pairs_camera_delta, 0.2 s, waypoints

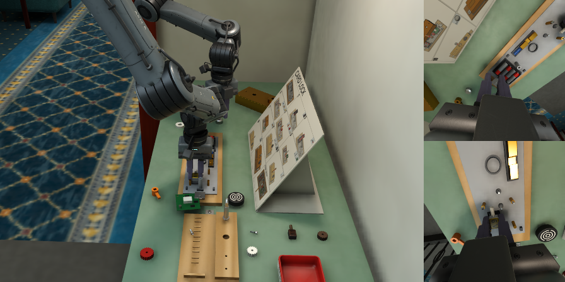R -49 100 1328, -2 84 54, 100 3 -1, 19. L 29 -87 1454, -2 84 55, -87 25 -41, 16. Base. Camera 849, 2 -84 -54

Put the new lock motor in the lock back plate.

R: position x=+0 y=+3 z=+2 rotation rx=+0.1 ry=+0.1 rz=+0.0 grip=-5
